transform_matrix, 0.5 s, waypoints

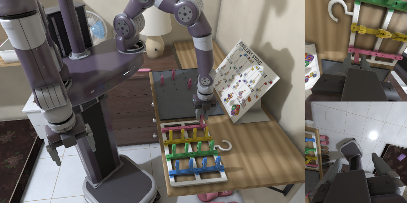R 281 -270 271, 1 0 -100, -34 -94 0, 94. L 395 293 84, 1 0 -100, -68 -73 -1, 30. Base. Camera 743 -407 802, -53 56 -63, 74 67 -3
right matrix: 0.941 -0.339 0.006 0.281 -0.339 -0.941 0.000 -0.270 0.005 -0.002 -1.000 0.271; gripper: 0.094
left matrix: 0.730 -0.684 0.009 0.395 -0.684 -0.730 0.005 0.293 0.003 -0.010 -1.000 0.084; gripper: 0.030
base: 0.000 0.000 0.000

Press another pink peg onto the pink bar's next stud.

right matrix: 0.941 -0.339 0.006 0.280 -0.339 -0.941 0.000 -0.270 0.006 -0.002 -1.000 0.271
left matrix: 0.869 -0.496 0.004 0.347 -0.496 -0.869 0.002 0.344 0.003 -0.003 -1.000 0.110
